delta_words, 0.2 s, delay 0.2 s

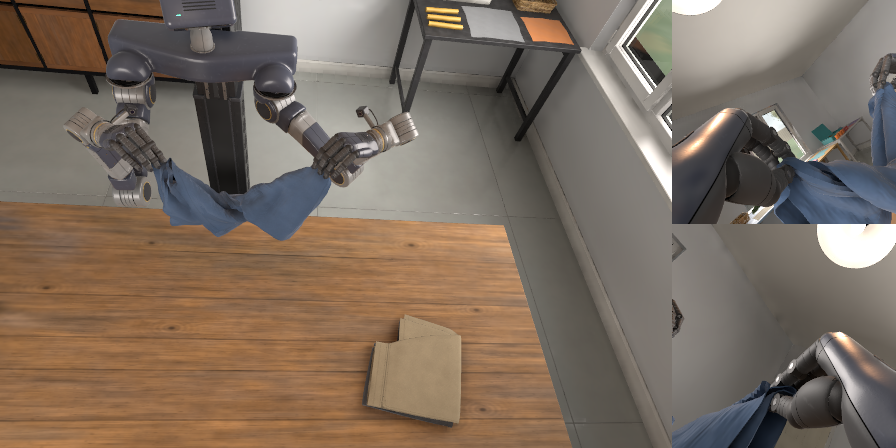R -313 744 676, 77 38 -51, 31 -93 -21, 0, tips 17 39 125, 21 53 126, 4 49 126, -12 47 122, -28 49 109. L 52 741 691, -66 58 -48, 46 82 34, 0, tips 16 -48 121, 21 -61 126, 3 -57 125, -12 -52 122, -27 -54 109. Base. Camera 2044, 9 81 58, 99 -12 0

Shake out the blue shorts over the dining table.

R right 0t504547472i497471485m502485491r500500500l500500500 L left 1 down 1t503477486i499522491m502507496r499496500l499496501 B500500500
